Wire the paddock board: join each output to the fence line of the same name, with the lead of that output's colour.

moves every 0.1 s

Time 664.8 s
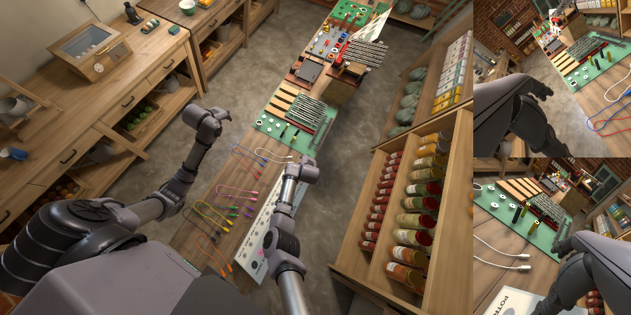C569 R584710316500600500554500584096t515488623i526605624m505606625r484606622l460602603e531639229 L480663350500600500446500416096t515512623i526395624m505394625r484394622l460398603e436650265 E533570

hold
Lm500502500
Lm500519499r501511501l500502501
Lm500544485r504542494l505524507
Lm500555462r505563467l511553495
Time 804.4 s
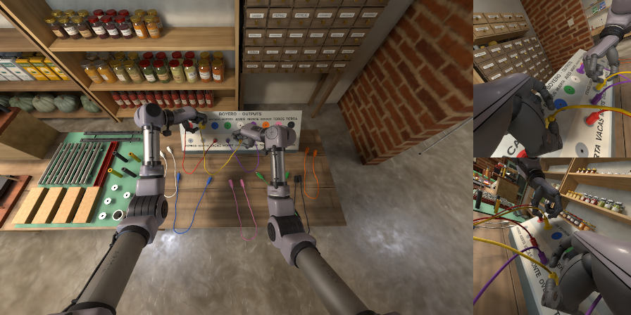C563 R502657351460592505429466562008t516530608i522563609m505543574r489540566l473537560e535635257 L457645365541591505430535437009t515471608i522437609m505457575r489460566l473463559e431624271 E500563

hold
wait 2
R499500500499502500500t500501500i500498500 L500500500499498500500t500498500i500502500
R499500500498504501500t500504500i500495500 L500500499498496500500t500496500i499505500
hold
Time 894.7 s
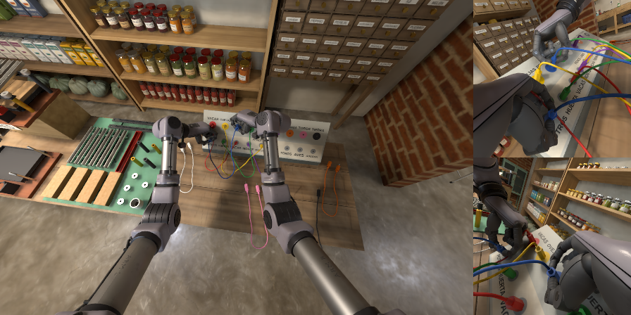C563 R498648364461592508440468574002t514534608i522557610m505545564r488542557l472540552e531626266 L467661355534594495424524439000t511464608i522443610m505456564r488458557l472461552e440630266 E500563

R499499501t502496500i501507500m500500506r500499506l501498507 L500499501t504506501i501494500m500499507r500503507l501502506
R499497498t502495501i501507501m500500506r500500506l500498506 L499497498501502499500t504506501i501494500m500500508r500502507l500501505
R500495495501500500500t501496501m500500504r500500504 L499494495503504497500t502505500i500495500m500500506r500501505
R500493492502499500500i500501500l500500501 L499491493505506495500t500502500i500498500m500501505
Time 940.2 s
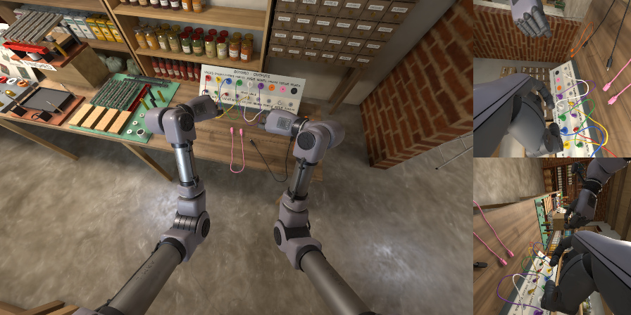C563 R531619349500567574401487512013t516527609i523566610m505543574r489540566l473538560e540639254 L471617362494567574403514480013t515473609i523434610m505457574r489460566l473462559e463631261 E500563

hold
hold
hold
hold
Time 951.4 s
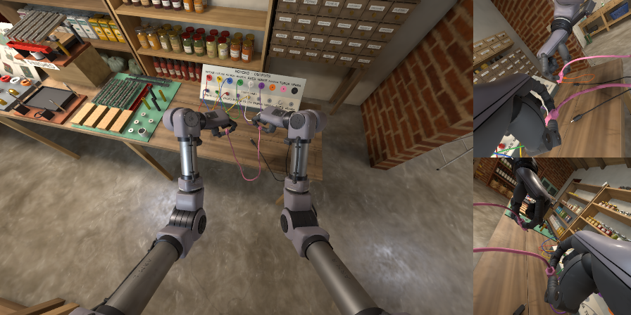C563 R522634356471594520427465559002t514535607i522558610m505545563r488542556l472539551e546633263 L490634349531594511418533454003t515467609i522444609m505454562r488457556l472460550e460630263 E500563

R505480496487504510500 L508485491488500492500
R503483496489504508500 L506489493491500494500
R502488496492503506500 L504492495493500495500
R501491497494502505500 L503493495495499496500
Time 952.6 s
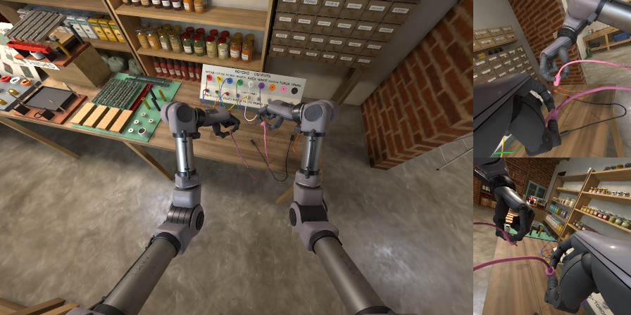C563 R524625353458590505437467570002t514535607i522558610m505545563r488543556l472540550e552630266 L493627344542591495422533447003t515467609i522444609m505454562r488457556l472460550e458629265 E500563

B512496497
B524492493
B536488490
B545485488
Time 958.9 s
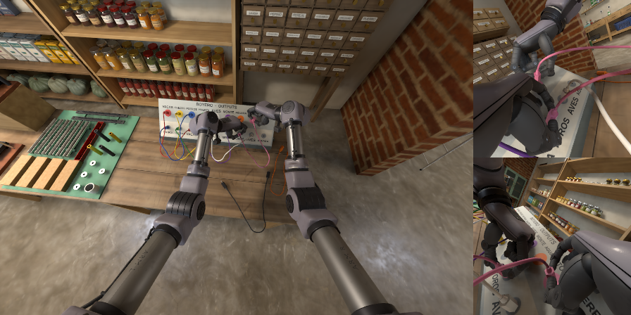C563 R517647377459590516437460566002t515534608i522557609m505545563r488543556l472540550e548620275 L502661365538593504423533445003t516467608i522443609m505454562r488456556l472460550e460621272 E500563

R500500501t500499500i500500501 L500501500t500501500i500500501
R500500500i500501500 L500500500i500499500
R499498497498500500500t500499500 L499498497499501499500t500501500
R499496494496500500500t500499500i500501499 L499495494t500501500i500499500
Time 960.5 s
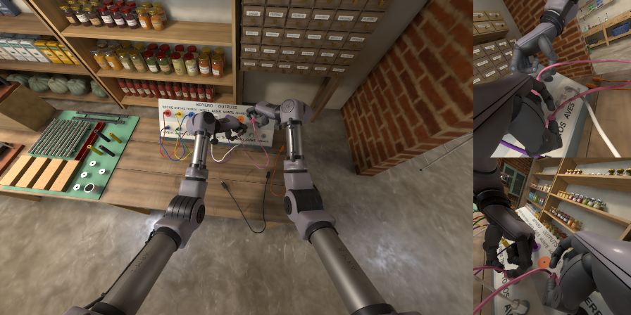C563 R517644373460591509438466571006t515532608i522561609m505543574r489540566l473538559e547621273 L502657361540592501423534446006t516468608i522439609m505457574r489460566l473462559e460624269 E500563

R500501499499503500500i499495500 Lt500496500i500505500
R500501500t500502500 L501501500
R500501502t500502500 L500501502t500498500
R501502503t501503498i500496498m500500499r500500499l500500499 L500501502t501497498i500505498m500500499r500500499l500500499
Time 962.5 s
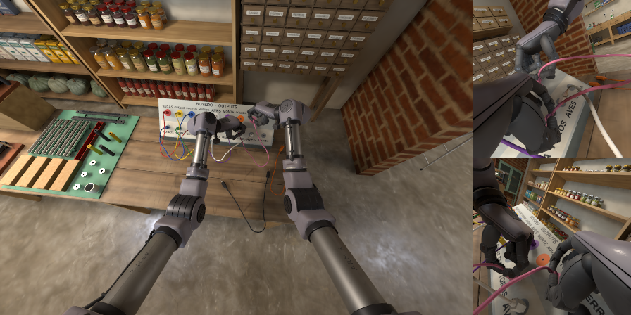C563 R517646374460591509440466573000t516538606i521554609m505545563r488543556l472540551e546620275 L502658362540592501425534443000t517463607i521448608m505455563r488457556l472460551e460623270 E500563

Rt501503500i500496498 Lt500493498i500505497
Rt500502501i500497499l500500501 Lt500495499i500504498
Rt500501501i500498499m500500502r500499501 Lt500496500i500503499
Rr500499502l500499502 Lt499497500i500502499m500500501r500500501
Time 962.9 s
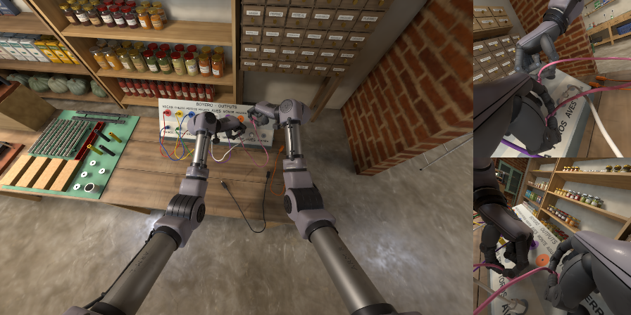C563 R517646374460591509440466572000t516537607i521554609m505545563r488543556l472540551e546620275 L502658362540591501425534443000t517464607i521447609m505455563r488457556l472460551e460623270 E500563

Rt499499501i500500499m500499504r500499504l500499503 Lt499500500i500499499m500501503r500501503l500501502
Rt499497502i500504500m500500506r500498506l500499504 Lt499505501i501492500m500500506r500503506l500501504
Rt499495502i501507500m500500506r500498507l500499505 Lt498509502i501488501m500500506r500501506l500500506
Rt499494502i501507501m500500506r500499506l500499505 Lt498509502m500500506r500501506l500500505
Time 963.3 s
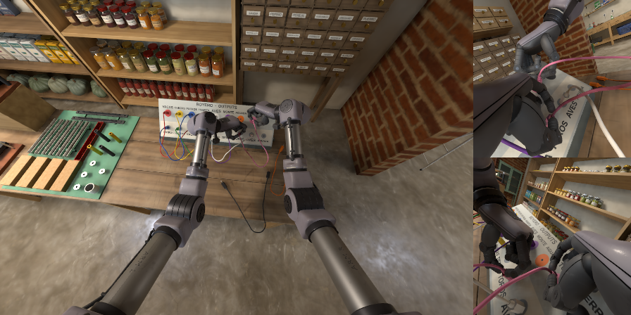C563 R517646374460591509440466572000t517536607i522557609m505544570r489540563l473539556e547620274 L502658363541591501425534443004t517467607i522440609m505456568r489459561l473461555e460623270 E500563

R500502501t498494502i501506501m500499505l500499504 Lt498508501m500500505r500501505l500501504
R500502500t497494502i500502500 Lt499504500m500501504l500502503
Lt500501500
R501501500t497495503i500499500 Lt500499500
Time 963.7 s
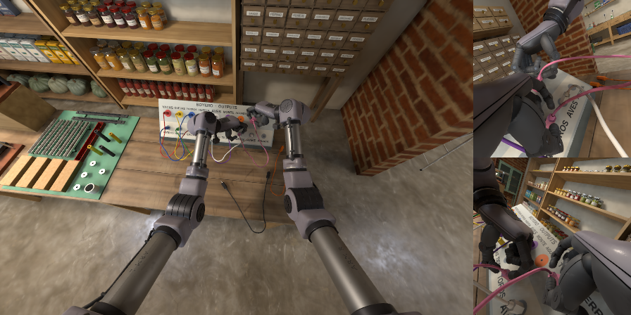C563 R517646374460591509440466572008t515530608i522562609m505543574r489540566l473538560e546620274 L502658363540591501425534443013t515474608i523435610m505457574r489460566l473462559e460623270 E500563

R503494500t500500501 L498496500
R505487498t501502500 L496491500
R505479492 L495487498
R503474485501499499500 L495483494
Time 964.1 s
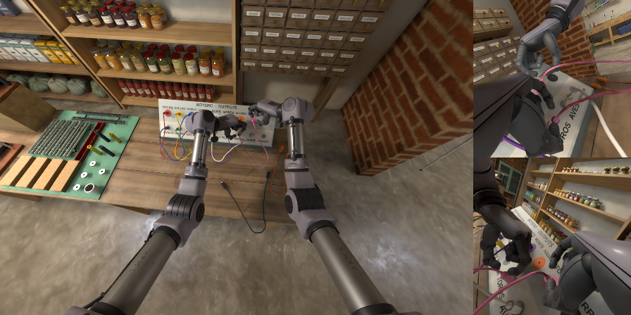C563 R519641373460591509440466572007t515531609i522562610m505543574r489540566l473538560e547621274 L500655363540591501425534443012t515473608i523435610m505457574r489460566l473463560e459623270 E500563

R500475482505495498500 L494478488501500501500
R498480484509490497500 L494474484502501501500
R498487488512488496500 L494470486505502503500
R498491493513487496500 L493468490507502505500
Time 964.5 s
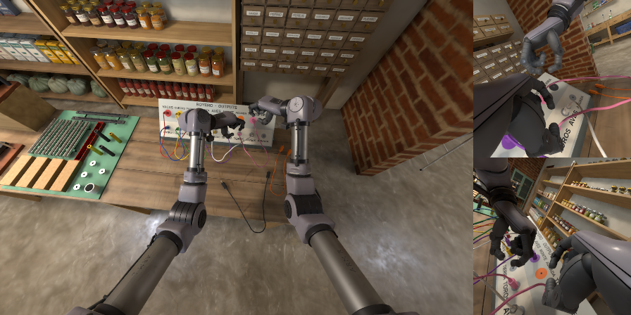C563 R518632367463591516431461561007t516531609i522562610m505543574r489540566l473538560e547624271 L498644357538592504424534445012t515473608i523435610m505457574r489460566l473463560e461627266 E500563

R498494496513487496500 L492470494509502507500
R498496497512488496500 L492475497510503507500
R498497496512488496500 L492479499511503507500
R498498496512488496500 L491483500511503508500
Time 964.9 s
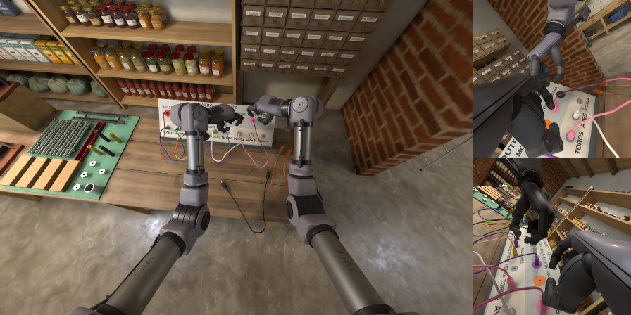C563 R518630365465590527418457538007t516531609i522562610m505543574r489540566l473538560e549624271 L494632356529594518419534453012t515473608i523435610m505457574r489460566l473463560e464627265 E500563

R499498496512488496500 L490488500511503508500
R499497497512488496500 L489491500511503508500
R498497497513488495500 L489494501511502507500
R498497496512488495500 L489496501511502507500
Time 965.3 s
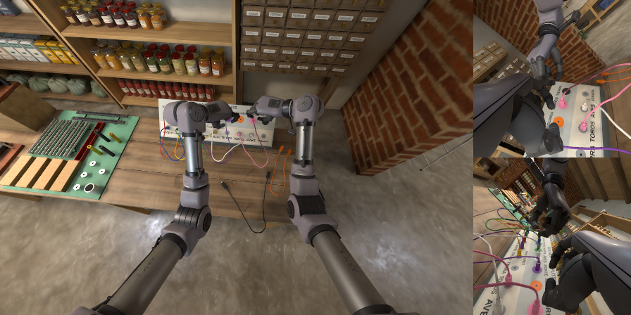C563 R517628364465586537411458515007t516531609i522562610m505543574r489540566l473538560e550624271 L489628357520593532413532462012t515473608i523435610m505457574r489460566l473463560e465628264 E500563

R498497496512488496500 L489497501512503508500
R498497497512488496500 L489497501511503508500
R498498497512488496500 L489497501511502507500
R498497497513488496500 L488497502511502508500
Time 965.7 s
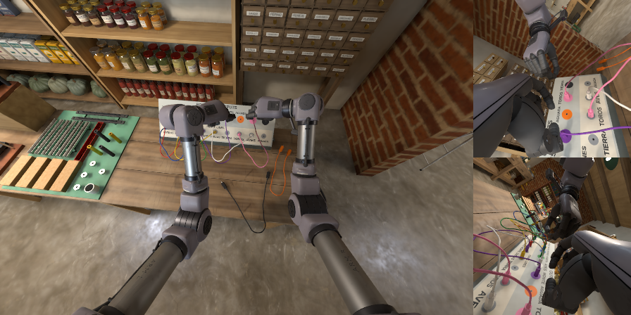C563 R516627363463581546408463490007t516531609i522562610m505543574r489540566l473538560e550624272 L483626358511587548409528470012t515473608i523435610m505457574r489460566l473463560e465630262 E500563

R499498496512488496500 L488497501511503508500
R499497497512488496500 L488497501511503507500
R499498497512488495500 L488498501511502507500
R498498497512488495500 L488498502511502508500
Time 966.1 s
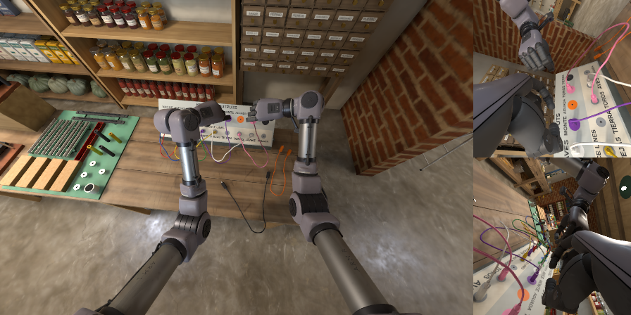C563 R515626362459574554409473468007t516531609i522562610m505543574r489540566l473538560e551623272 L478625359504579561405522478012t515473608i523435610m505457574r489460566l473463560e464632260 E500563

R498498497511489496500 L489498502511502508500
R499498498509491497500 L489498501511502507500
R500499498508493498500 L492498501508502505500
R500499498506494498500 L495499500505502504500
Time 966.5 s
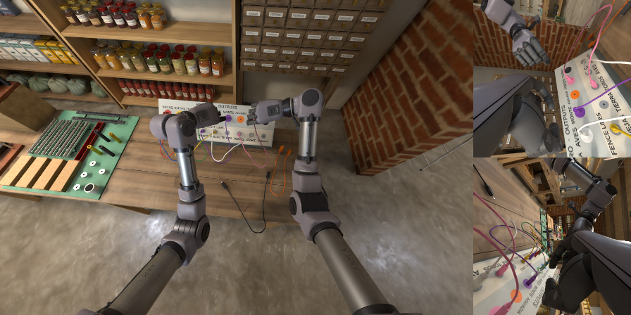C563 R515625361455568558414484452007t516531609i522562610m505543574r489540566l473538560e551622273 L473623360499569572402515484012t515473608i523435610m505457574r489460566l473463560e463634258 E500563

R499499499503496499500 L497499500503501502500
hold
hold
hold
B499500499
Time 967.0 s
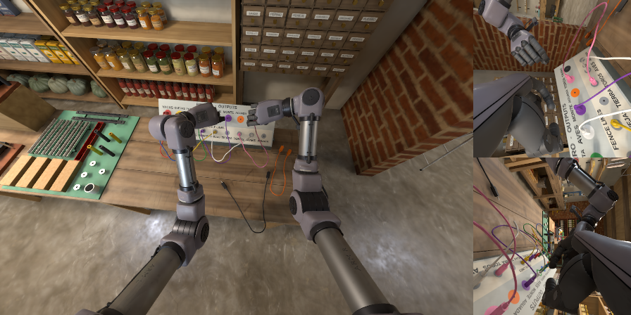C563 R514624361454567558415486449007t516531609i522562610m505543574r489540566l473538560e551622273 L473623360498567574402513485012t515473608i523435610m505457574r489460566l473463560e462634257 E500563

B494501492
B485504478
B474507462
B465510448
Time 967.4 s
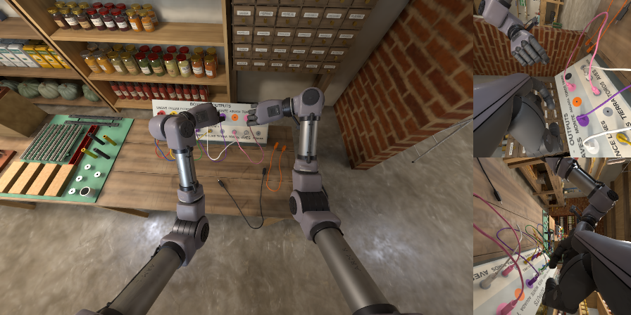C563 R514624361454567559415486449007t516531609i522562610m505543574r489540566l473538560e551622273 L473623360498567574402513485012t515473608i523435610m505457574r489460566l473463560e462634257 E500563

B459513439
B454514432
B453515429
B453514430
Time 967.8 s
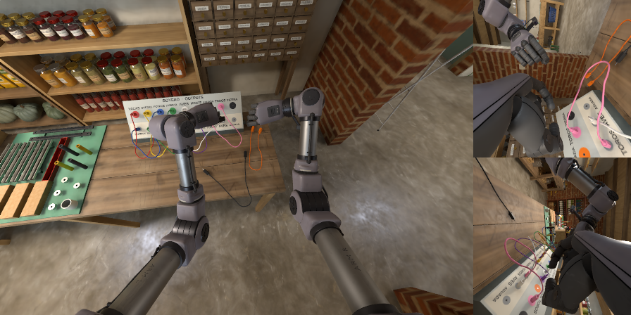C563 R514624361454567558415486449007t516531609i522562610m505543574r489540566l473538560e551622273 L473623360498567574402513485012t515473608i523435610m505457574r489460566l473463560e462634257 E500563

B457513435
B462512443
B470509454
B480506469
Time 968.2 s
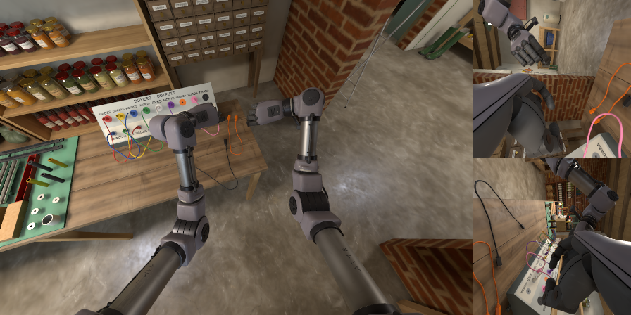C563 R514624360453567558415486449007t516531609i522562610m505543574r489540566l473538560e551622274 L473623360498567574402513485012t515473608i523435610m505457574r489460566l473463560e462634258 E500563

R500499503 B491503485
hold
hold
hold
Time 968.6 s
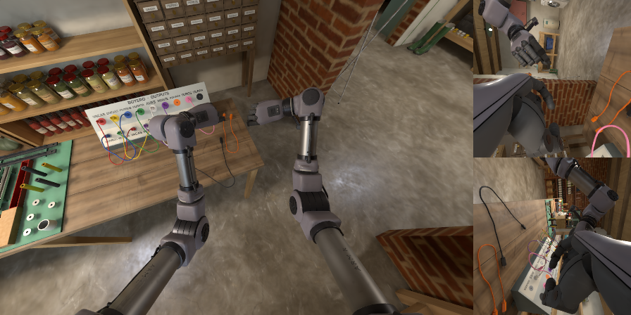C563 R514624361454566559415486449007t516531609i522562610m505543574r489540566l473538560e551622273 L473623360498567574402513485012t515473608i523435610m505457574r489460566l473463560e462634257 E500563

hold
hold
hold
R495509500
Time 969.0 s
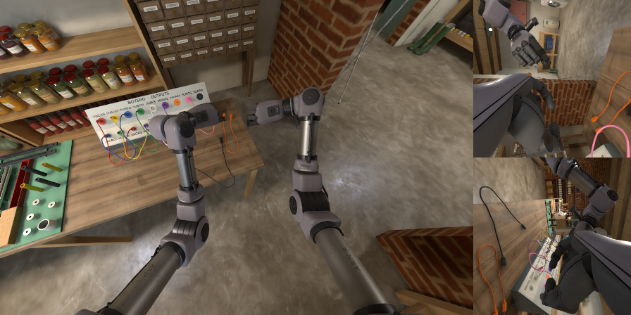C563 R514624361454567558415486449007t516531609i522562610m505543574r489540566l473538560e551621273 L473623360498567574402513485012t515473608i523435610m505457574r489460566l473463560e462634257 E500563

R490520500
R483533500
R478542500
R475547500
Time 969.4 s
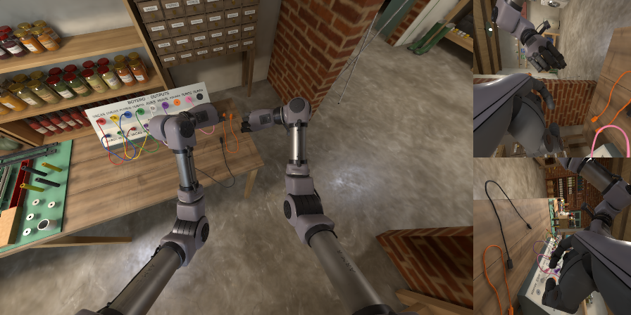C563 R508638361453567558415486449007t516531609i522562610m505543574r489540566l473538560e546625270 L473623360498567574402513485012t515473608i523435610m505457574r489460566l473463560e462634257 E500563

R475547500
R475549500
R476548500
R477547500
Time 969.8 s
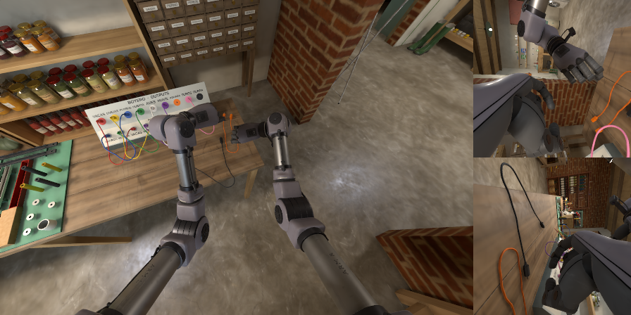C563 R497659361453567558415486449007t516531609i522562610m505543574r489540566l473538560e539626268 L473623360498567574402513485012t515473608i523435610m505457574r489460566l473463560e462634257 E500563

R481542500
R490533500
R497526500
R500521498
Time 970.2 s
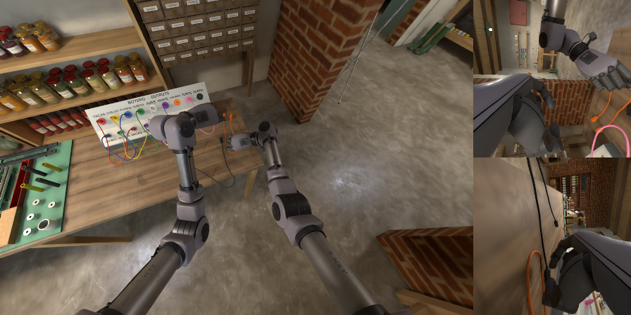C563 R491674361453567558415486449007t516531609i522562610m505543574r489540566l473538560e538623271 L473623360498567574402513485012t515473608i523435610m505457574r489460566l473463560e462634257 E500563

R502517497
R502510495
R503504493
R504502489t500500499
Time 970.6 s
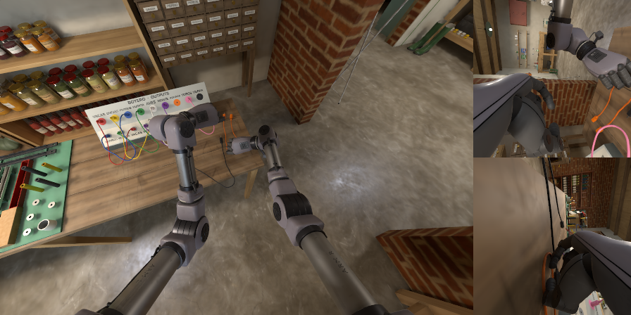C563 R492678360454566559415486449006t515531609i522561609m505543574r489540566l473538560e538624269 L473623360498567574402513485012t515473608i523435610m505457574r489460566l473463560e462634257 E500563

R505502486
R508502481
R511502478
R513502476
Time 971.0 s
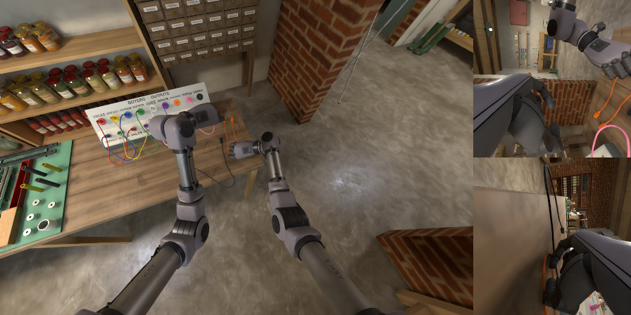C563 R495678353454566559415486449006t515531608i522561609m505543574r489540566l473538560e539633261 L473623360498567574402513485012t515473608i523435610m505457574r489460566l473463560e462634257 E500563

R513502475
R512502476
R512502476i500501501
R512502476
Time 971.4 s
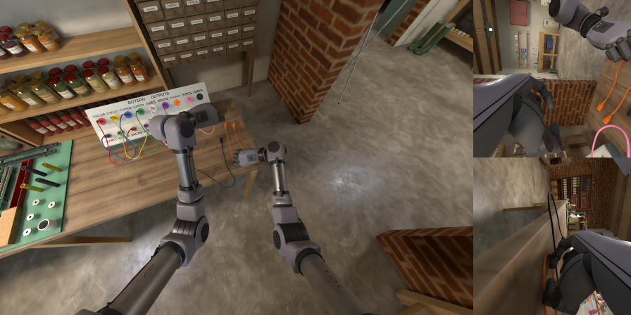C563 R500678343454566559415486449006t515531608i522561609m505543574r489540566l473538560e540641250 L473623360498567574402513485012t515473608i523435610m505457574r489460566l473463560e462634257 E500563

R513502475t501501501
R513502475
R512502477
R508499484
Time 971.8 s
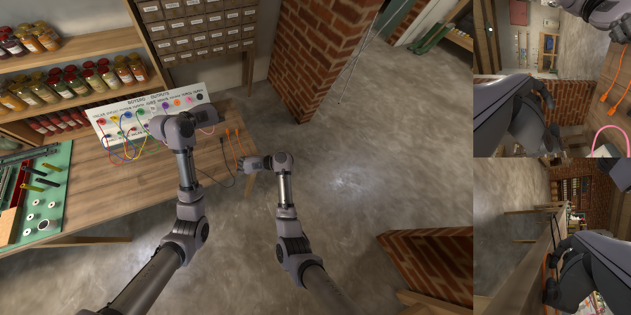C563 R505678333454566559415486449006t516532609i522561610m505543574r489540566l473538560e542646240 L473623360498567574402513485012t515473608i523435610m505457574r489460566l473463560e462634257 E500563

R505495492t500499500
R501486503500501500500
R500477513500502500500
R506473519500508500500i500500499
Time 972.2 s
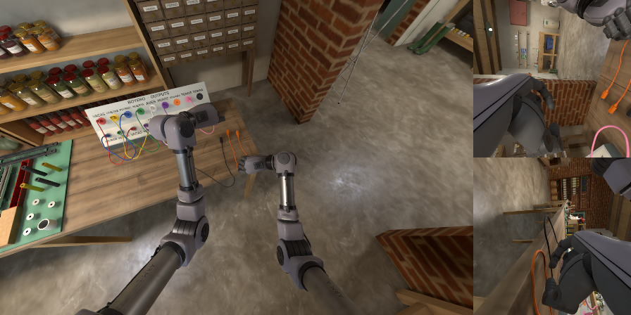C563 R506673334455567559414486450007t516531609i522562610m505543574r489540566l473538560e543646241 L473623360498567574402513485012t515473608i523435610m505457574r489460566l473463560e462634257 E500563

R513473521500514500500
R517474520500518500500
R517475520500519500500
R518475521500519500500
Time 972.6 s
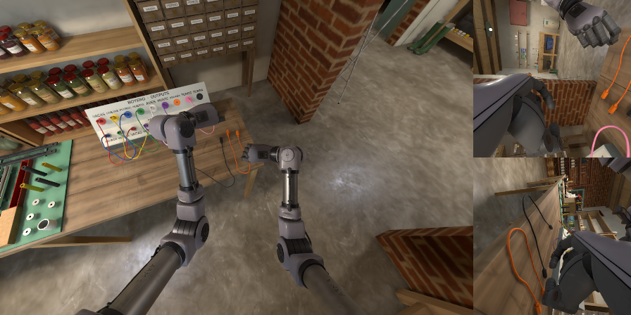C563 R513662343470567568405486472007t516531609i522562609m505543574r489540566l473538560e543646242 L473623360498567574402513485012t515473608i523435610m505457574r489460566l473463560e462634257 E500563

R518475522500519500500
R518474522501520500500
R517476521501519500500
R515478519500517500500
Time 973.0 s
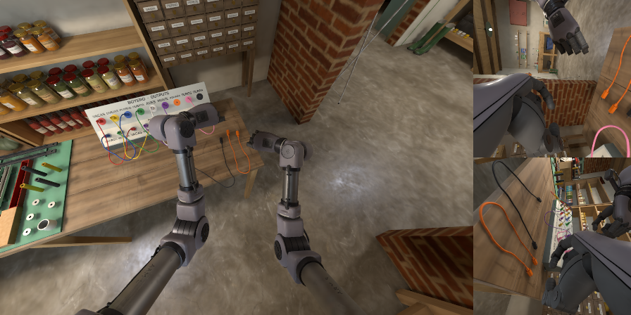C563 R522651353490567574401486500007t516531609i522562609m505543574r489540566l473538560e541644244 L473623360498567574402513485012t515473608i523435610m505457574r489460566l473463560e462634257 E500563

R514480518500516500500
R510485513500512500500
R506490508500508500500
R503496504
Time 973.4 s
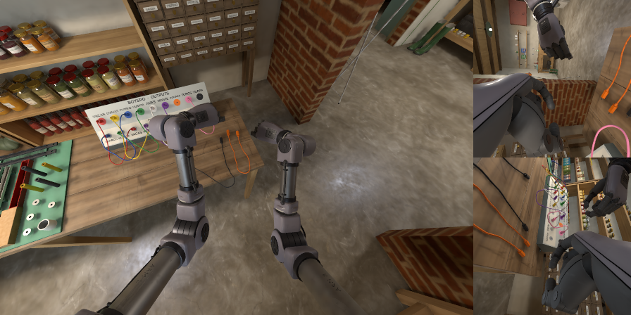C563 R527644358503567574403485518007t516531609i522562609m505543574r489540566l473538560e538642247 L473623360498567574402513485012t515473608i523435610m505457574r489460566l473463560e462634257 E500563

R501499501501501499500
hold
hold
R500500500 L504509504
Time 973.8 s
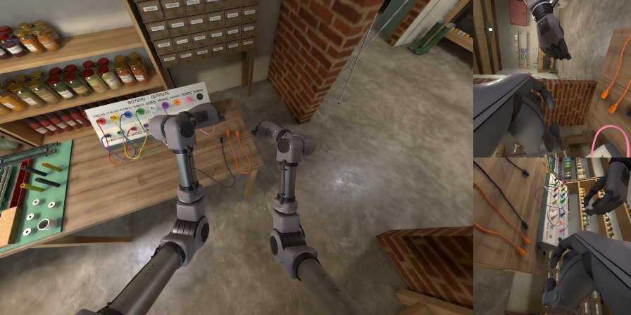C563 R527644359505567574403486519007t516531609i522562609m505543574r489540566l473538560e537642247 L473623360498567574402513485012t515473608i523435610m505457574r489460566l473463560e462634257 E500563

L509520510500501500500
L515532515
L519541519500502500500
L520545520
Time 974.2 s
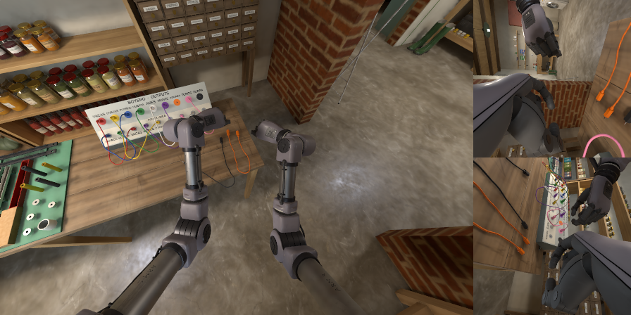C563 R527644359505567574403486519007t516531609i522562609m505543574r489540566l473538560e537642247 L479636366500567574402514487012t515473608i523435610m505457574r489460566l473463560e464634257 E500563

L520545521500501500500
L520546521501501500500
L518548521501501500500
L508550517
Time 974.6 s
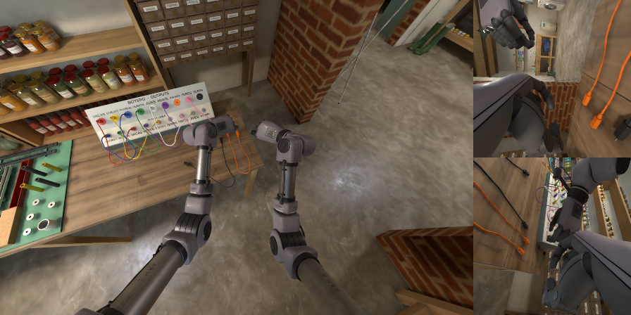C563 R528644359505567575403486519007t516531609i522562609m505543574r489540566l473538560e537642247 L487656375501567574402514489012t515473608i523435610m505457574r489460566l473463560e464632259 E500563

L498550514
L493542511
L495532511
L498523511
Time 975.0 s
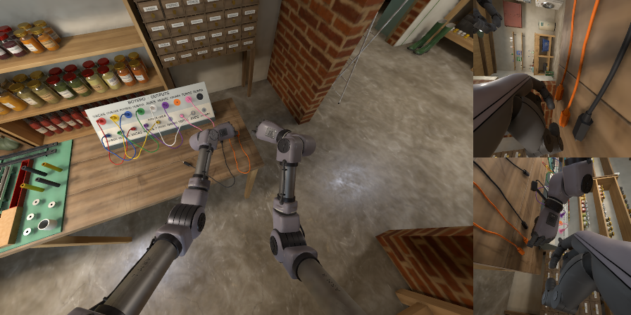C563 R527644359505567575403486519007t516531609i522562609m505543574r489540566l473538560e537642247 L486674381501567574402514489012t515473608i523435610m505457574r489460566l473463560e459629265 E500563

L500518509
L499510505
hold
hold
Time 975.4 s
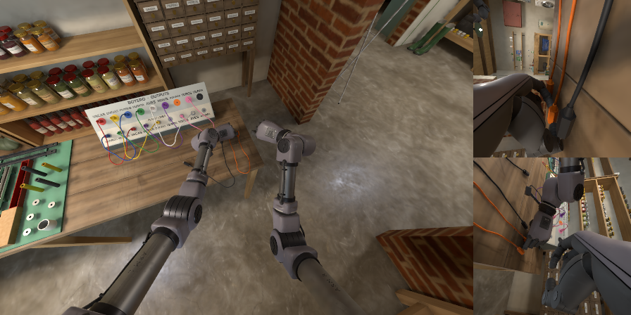C563 R527644359505567575403486518007t516531609i522562609m505543574r489540566l473538560e537642247 L486679383501567574402514489012t515473608i523435610m505457574r489460566l473463560e457625269 E500563

hold
L501501499t500497500i500504500
L502501499t500495500i499505500
L502501499
Lt500497500i499505500
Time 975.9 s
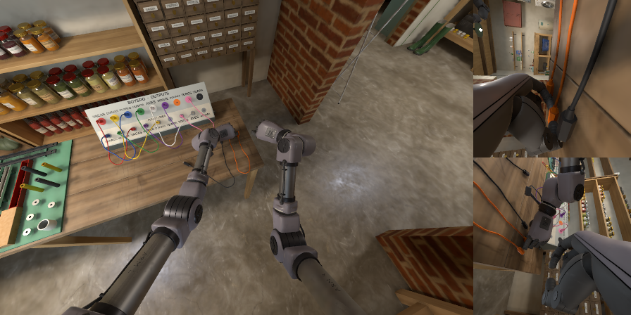C563 R528644359505567574403486518007t516531609i522562609m505543574r489540566l473538560e537642247 L487679383501567574402514489006t515469609i522438610m505457574r489460566l473463560e458624269 E500563

Lt500498500i499505500
Lt500498500i499505500
Lt501498498i500503498
L500501498t501490494i499510493m500500497r500499498l500500498
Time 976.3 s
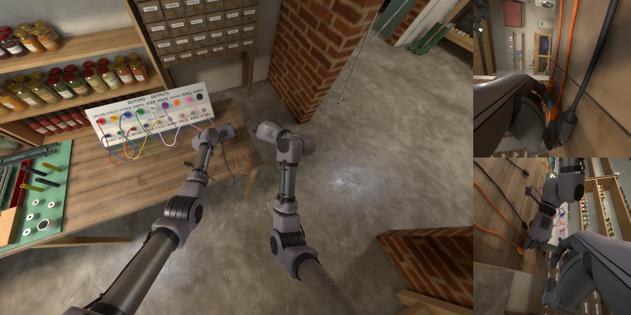C563 R528644359505567575403486518007t516531609i522562609m505543574r489540566l473538560e537642247 L487679383501567574402514489004t515468609i522442610m505457574r489460566l473463560e458624269 E500563

L499494495t503483490i499516489r500500497
L499486491t503484492i499514491m500500497r500500497l500500497
L497481484t503487494i499512494m500500497r500500497
L494479477t503491497i499508497m500500497r500500497l500500498
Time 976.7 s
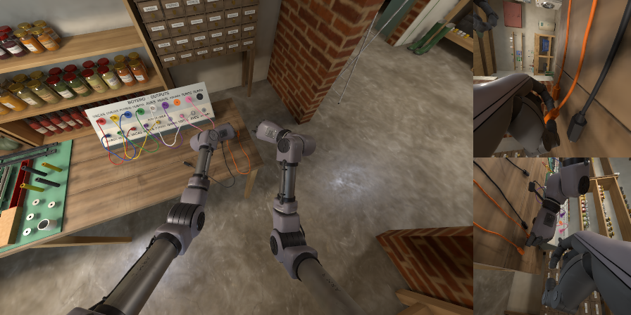C563 R528644359505567574403486518007t516531609i522562609m505543574r489540566l473538560e537642247 L486674379501567574402514489001t514467607i522443608m505457570r489460562l473463557e459630263 E500563

L489481470t504489495i499510495m500500497r500500497l500500498
L483484467t504487494i499512494m500500497r500500497l500500498
L478488467t504484492i499513492m500500497r500499497l500500498
L475491470t505483491i499515490m500500497l500499498
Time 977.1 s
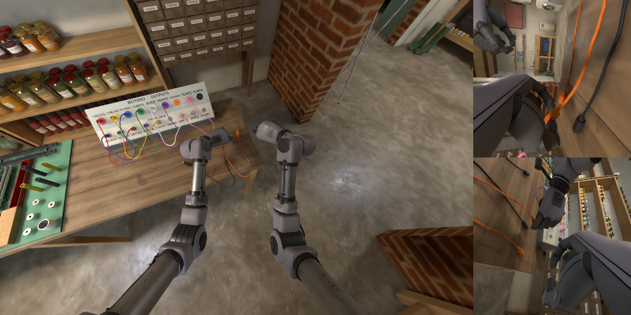C563 R528644359504567574403486518007t516531609i522562609m505543574r489540566l473538560e537642247 L479666365501567574402514489001t514467608i522444609m505457566r489460558l473463554e459641249 E500563

L477493475t505481490i499516489m500500497r500499498l500499498
L482494480m500499498r500499498l500499498
L490497489t505479489i498518488
L496499497t506481491i499517490m500499499r500499499l500499499
